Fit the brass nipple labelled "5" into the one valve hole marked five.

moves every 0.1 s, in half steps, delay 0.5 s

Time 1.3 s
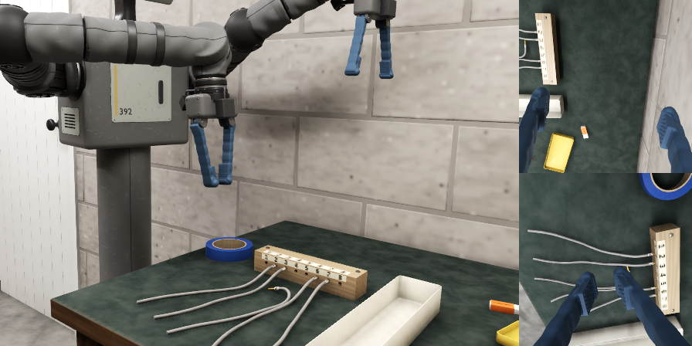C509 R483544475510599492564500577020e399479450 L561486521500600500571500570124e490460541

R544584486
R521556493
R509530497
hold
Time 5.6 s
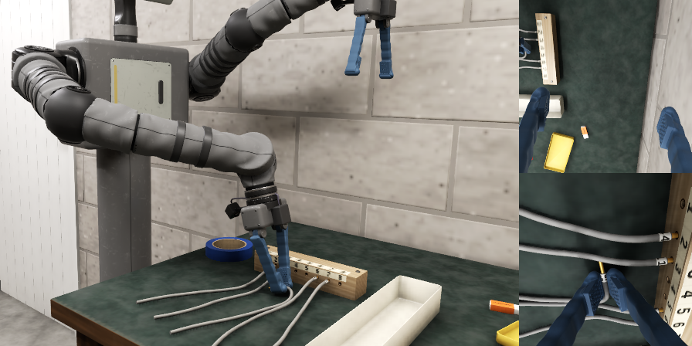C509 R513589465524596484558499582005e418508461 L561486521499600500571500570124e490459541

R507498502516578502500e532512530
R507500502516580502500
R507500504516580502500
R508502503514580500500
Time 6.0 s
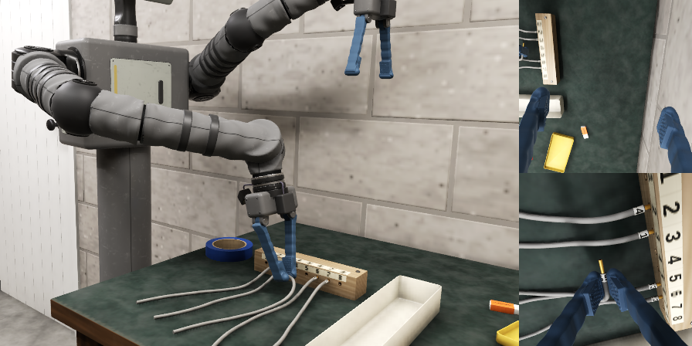C509 R515583464519597484577496563005e422505464 L561486521500600500571500570124e490459542

R508502506514578500500
R507504507514578500500
R507504507516578502500
R505504509516578502500
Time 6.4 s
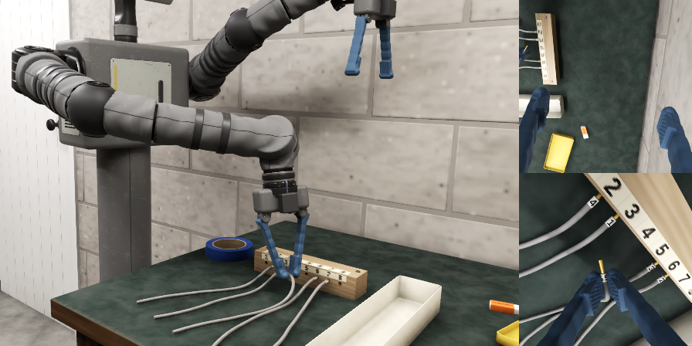C509 R516583464511598486597493525005e427507468 L561486521500600500571500570124e490460541

R508510509514570500500
R510516510511560500500
R510520510508544500500
R510518510506528500500
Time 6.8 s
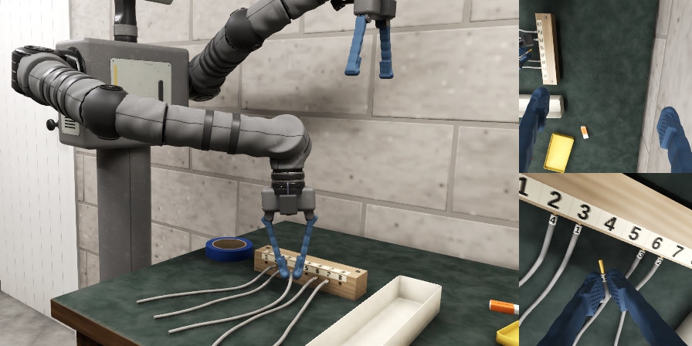C509 R517583465506599490599493488005e431508472 L561486521500600500571500571124e490460541

R505514509
hold
R503502503500502500500
hold
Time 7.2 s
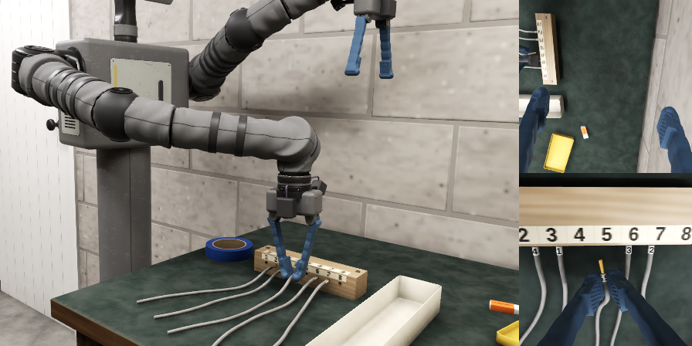C509 R519585467502600497585496447005e435509477 L561486521500600500571500571124e490460541

hold
hold
R501500501
R503500503501502501500
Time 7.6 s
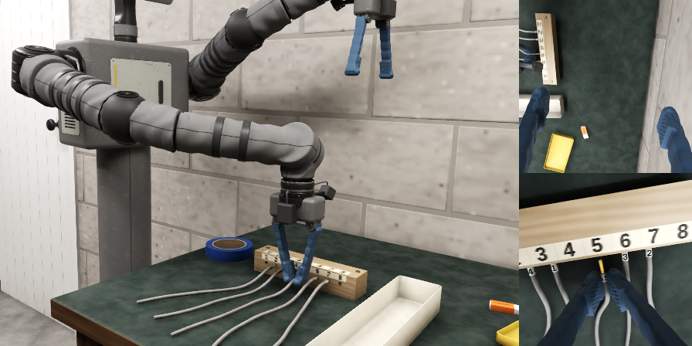C509 R520587468502600498580497440005e436510479 L561486521500600500571500571124e490460541

R506500506
R506500506503504500500
R505500509
R504500507
R505500509
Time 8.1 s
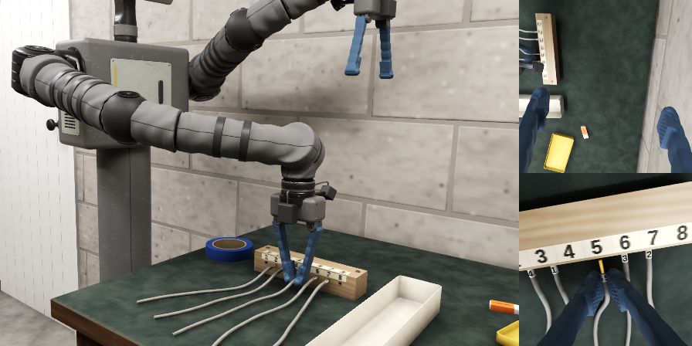C509 R520587468502600498580498440005e437510479 L561486521499600500571500570124e490459541

R505500509
R505500509
R505500509
hold
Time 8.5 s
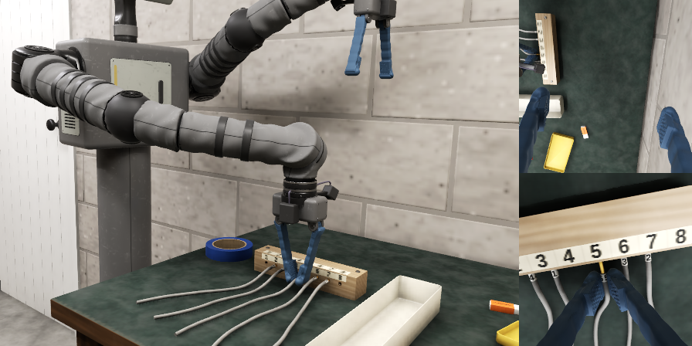C509 R521587469501600499579498439005e438510480 L561486521499600500571500571124e490459541

hold
hold
R504500507
R507500510
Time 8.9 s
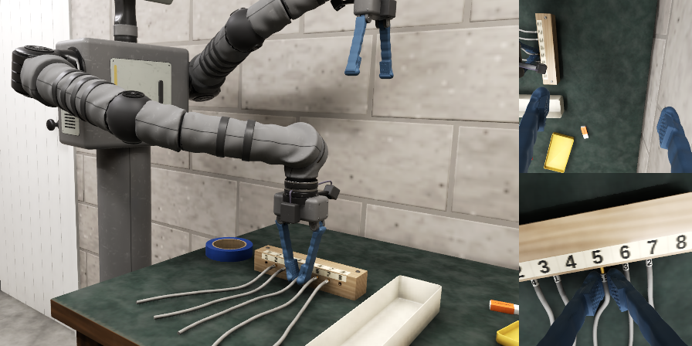C509 R521587470502600500579498438005e438510481 L561486521499600500571500570124e490459541

R508498514
R510498516
R511498517
R512498519
R514498523
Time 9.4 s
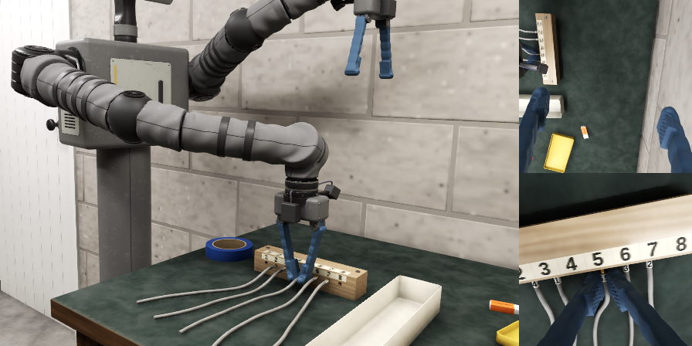C509 R522587470502600499579498438005e439510482 L561486521499600500571500570124e490459541

R514498523
R514498523
hold
hold
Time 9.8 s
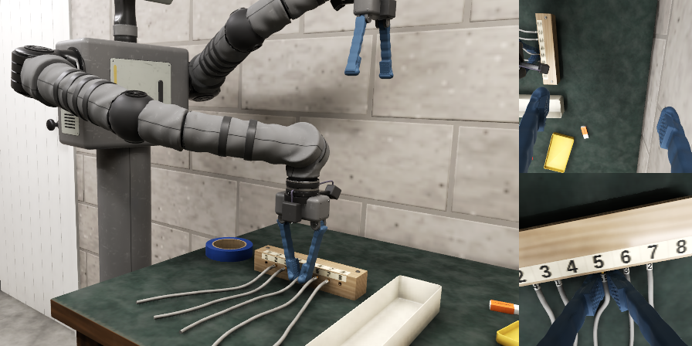C509 R522587471501600499578498438005e439510483 L561486521500600500571500570124e490459541

hold
R507498510
R503500506
R500500500
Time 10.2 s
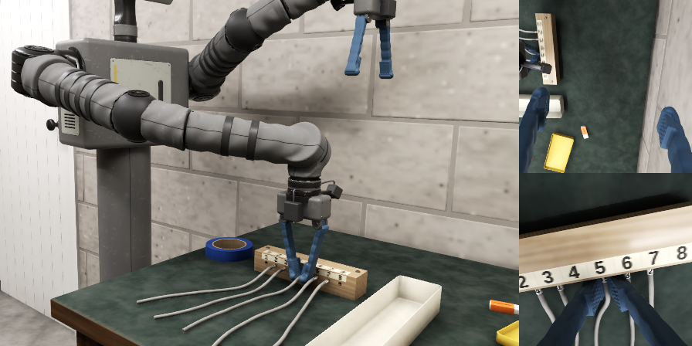C509 R523587472501600499578498438005e440510484 L561486521500600500571500571124e490459541

R499500496
R499500496
R499500496500500500500 L500500500
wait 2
R499500496500500500510
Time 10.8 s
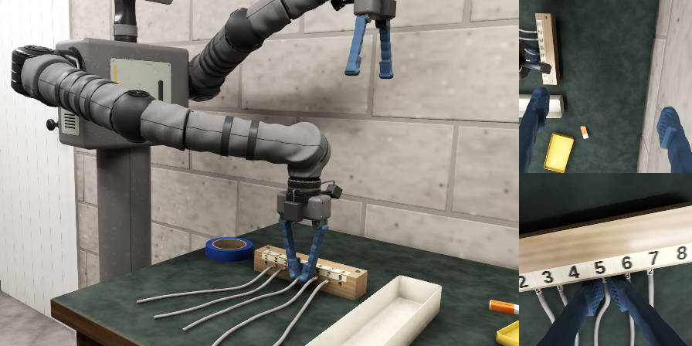C509 R523587472501600499579498438005e440510483 L561486521499600500571500571124e490459542

R499500496500500500504
R499492496
R496476496e493496490
R499450499 L500500500
R497418500
R494416503
R494438503
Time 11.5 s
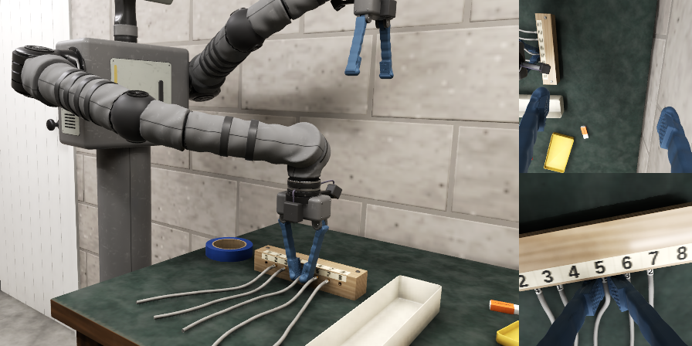C509 R523587472502600500579499439008e440510483 L561486521499600500571500570124e490459541

hold
hold
hold
hold
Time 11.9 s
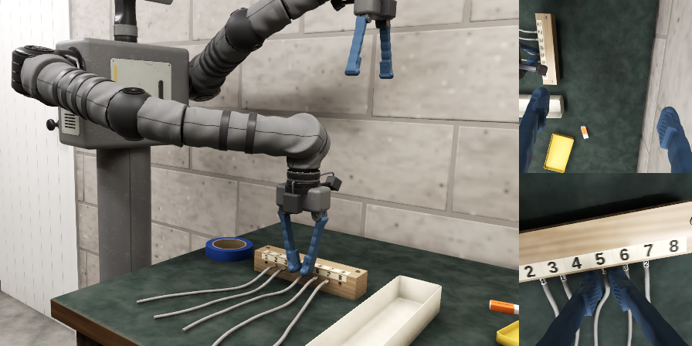C509 R522579472502600499579498439010e438506479 L561486521499600500571500570124e490459542

hold
hold
hold
R500452500500500500530
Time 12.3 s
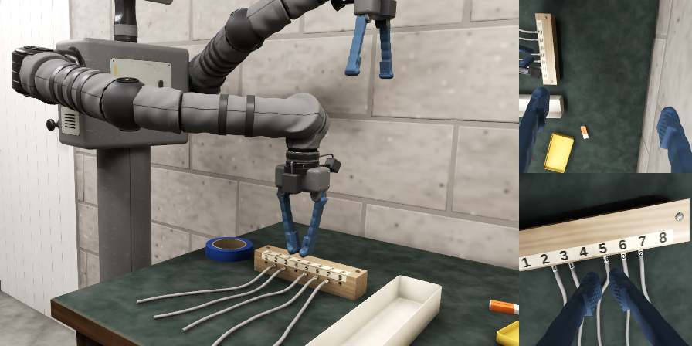C509 R522573472502600500579498439010e437504478 L561486521499600500571500571124e490459542

R500410500
R500408500
R500440500
hold
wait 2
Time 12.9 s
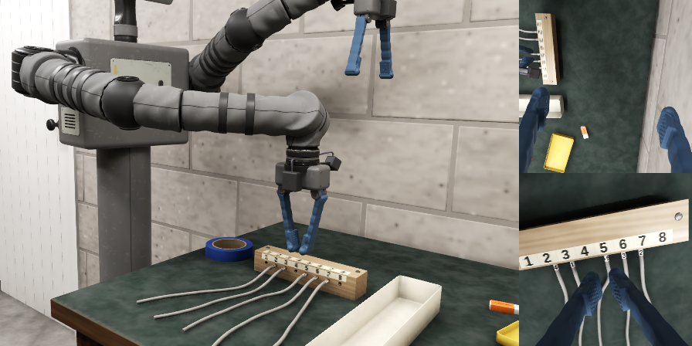C509 R522571472502600500579499439010e437503478 L561486521499600500571500571124e490459541

hold
hold
hold
hold
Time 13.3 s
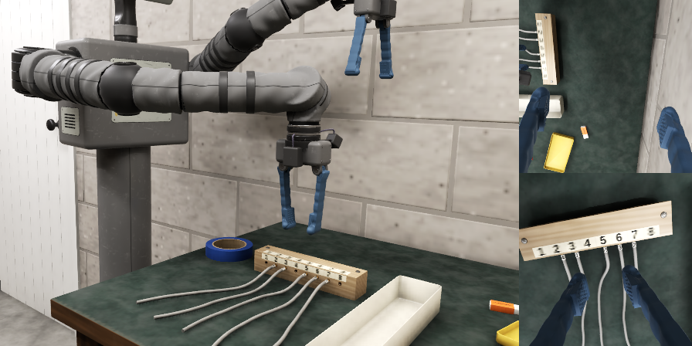C509 R522561472502600500579498439040e437496476 L561486521499600500571500570124e490459541

hold
hold
hold
hold
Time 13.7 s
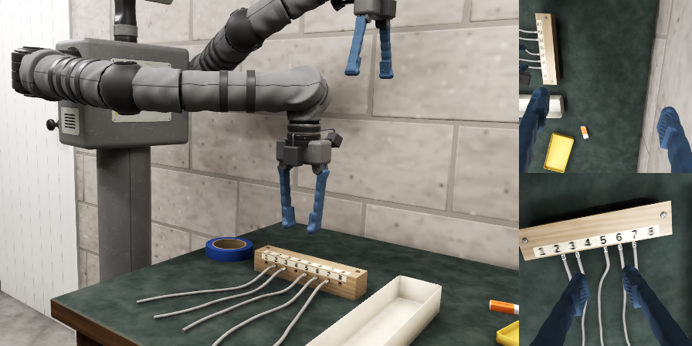C509 R522561472502600500579499439040e437496476 L561486521499600500571500571124e490459541

hold
hold
hold
hold
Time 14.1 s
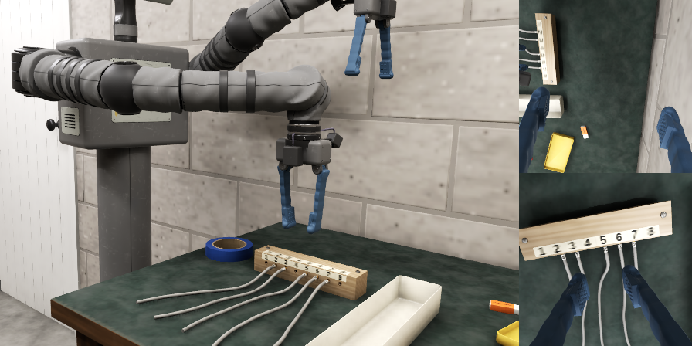C509 R522561472502600500579499439040e437496476 L561486521499600500571500571124e490459541

done
